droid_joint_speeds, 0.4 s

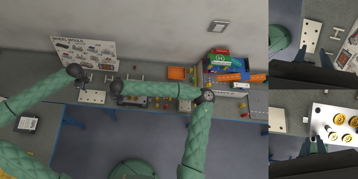R joints 92 22 -85 110 93 -95 -106, 645 87 101, 0 0 -100, 26 -97 0, 20. L joints 128 54 -123 112 -71 81 134, 710 309 174, 0 -1 -100, 99 -10 0, 42. Torso joints 502. Base. Camera 280 -7 1248, 35 0 -94, 0 -100 0

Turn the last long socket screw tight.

[-0.03, 0.00, 0.02, 0.00, -0.02, -0.03, -1.81, 0.82, 0.00, 0.00, 0.00, 0.00, 0.00, 0.00, 0.00, 0.62, 0.003, 0.000, 0.000, 0.000]
